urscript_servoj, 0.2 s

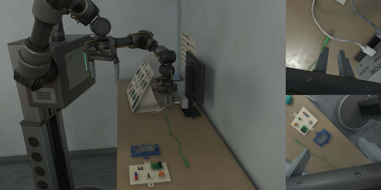R joints 147 17 -102 135 -50 42 140, 305 -96 412, 0 0 -100, -97 23 0, 110. L joints 90 52 -107 101 -70 -4 85, 497 378 93, 3 -3 -100, 81 59 0, 22. Torso joints 725. Base. Camera 745 -1138 755, -24 90 -37, 97 24 -4
servoj([2.5742, 0.2978, -1.7867, 2.3547, -0.8805, 0.7257, 2.4512]) # right
rq_move(0) # right
servoj([1.5656, 0.9020, -1.8756, 1.7671, -1.2303, -0.0642, 1.4869]) # left
rq_move(205) # left
set_torso([0.725])
set_base([0.000, 0.000, 0.0000])

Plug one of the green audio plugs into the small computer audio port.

servoj([2.5796, 0.2995, -1.7849, 2.3496, -0.8820, 0.7350, 2.4478]) # right
servoj([1.6020, 0.8698, -1.9295, 1.8022, -1.2330, -0.0543, 1.3320]) # left
rq_move(209) # left
set_torso([0.722])
set_base([0.000, 0.000, -0.0001])
